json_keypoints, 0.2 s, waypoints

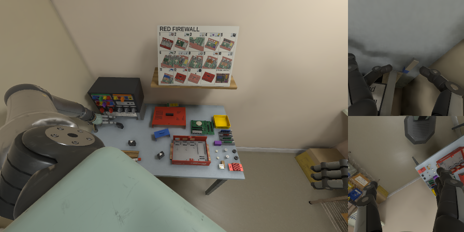R 384 -270 1329, 0 0 -100, 0 100 0, 126, tips 0 -75 145, 23 74 147, 0 74 147, -23 74 147. L 295 825 882, 28 30 -91, -74 67 -1, 56, tips 0 38 135, 23 -103 129, 0 -36 137, -23 -103 129. Base. Camera 117 45 1656, 53 36 -76, 56 -83 0
{"right": {"points": [384.4, -270.0, 1449.2, 383.8, -343.1, 1329.2, 383.8, -197.0, 1329.1], "thumb": [0.0, -75.3, 145.1], "index": [23.0, 73.6, 146.7], "middle": [0.0, 73.6, 146.7], "ring": [-23.0, 73.6, 146.7]}, "left": {"points": [261.2, 789.0, 991.5, 266.7, 850.4, 881.6, 323.3, 798.9, 882.3], "thumb": [0.0, 37.8, 135.0], "index": [23.0, -102.5, 129.2], "middle": [0.0, -36.4, 136.7], "ring": [-23.0, -102.8, 129.0]}, "base": [0.0, 0.0, 0.000]}

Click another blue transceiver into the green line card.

{"right": {"points": [384.3, -270.2, 1449.2, 383.8, -343.3, 1329.2, 383.8, -197.2, 1329.2]}, "left": {"points": [264.8, 791.5, 982.9, 270.0, 853.2, 873.2, 327.0, 801.4, 873.8], "thumb": [0.0, 38.2, 134.8], "index": [23.0, -102.1, 128.7], "middle": [0.0, -36.7, 136.7], "ring": [-23.0, -102.5, 128.6]}}
